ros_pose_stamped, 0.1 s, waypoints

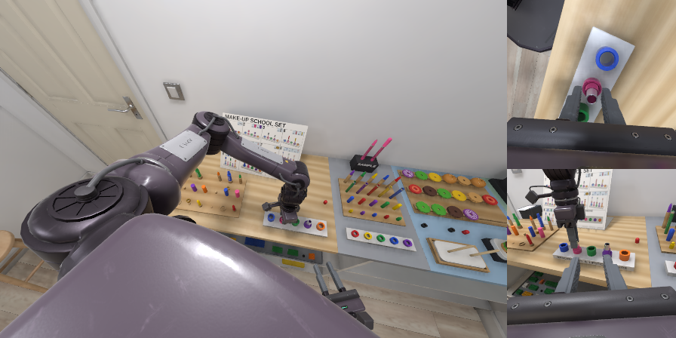R 302 -104 143, 71 67 -22, 69 -73 0, 33. L 415 85 63, -1 0 -100, 76 65 -1, 29. Base. Head 34 53. Camera 116 40 769, 50 34 -80, 55 -83 0
right_pose: {position: {x: 0.3019, y: -0.1040, z: 0.1430}, orientation: {x: -0.726, y: -0.288, z: -0.579, w: 0.232}}
right_gripper: {position: 0.0335}
left_pose: {position: {x: 0.4147, y: 0.0847, z: 0.0626}, orientation: {x: -0.416, y: -0.909, z: 0.003, w: 0.004}}
left_gripper: {position: 0.0287}
base: {forward: 0.0000, left: 0.0000, turn_left: 0.000}
head: {pan: 0.587, tilt: 0.921}

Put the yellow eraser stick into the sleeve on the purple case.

right_pose: {position: {x: 0.3024, y: -0.1038, z: 0.1428}, orientation: {x: -0.727, y: -0.285, z: -0.581, w: 0.229}}
left_pose: {position: {x: 0.4148, y: 0.0855, z: 0.0768}, orientation: {x: -0.416, y: -0.909, z: 0.004, w: -0.001}}
base: {forward: -0.0001, left: -0.0001, turn_left: 0.000}
head: {pan: 0.579, tilt: 0.921}
